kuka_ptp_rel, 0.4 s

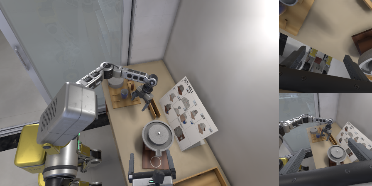R joints 92 47 -29 94 -56 89 -25, 382 -150 568, 16 89 -42, 97 -7 21, 110. L joints 81 51 -82 72 -72 104 58, 447 301 150, -38 -27 -88, 56 -83 1, 97. Torso joints 420. Base. Camera 259 -297 1162, 17 55 -81, 98 -14 11

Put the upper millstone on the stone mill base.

L: PTP_REL {A1 -0.33, A2 7.68, A3 -0.98, A4 7.19, A5 -7.14, A6 0.76, A7 -16.58}
